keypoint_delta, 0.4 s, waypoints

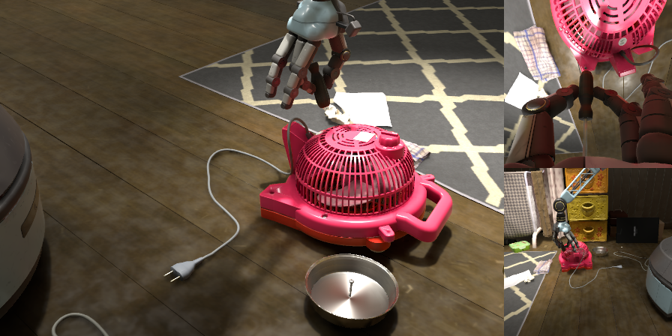R 138 490 1112, 3 100 1, -83 4 -56, 19, tips 0 -26 175, 30 100 175, 0 17 177, -30 94 176. Camera 707, 1 53 85, 100 -1 0

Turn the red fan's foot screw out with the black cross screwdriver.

R500472501480501488501498510t500515495i500500500m500478490
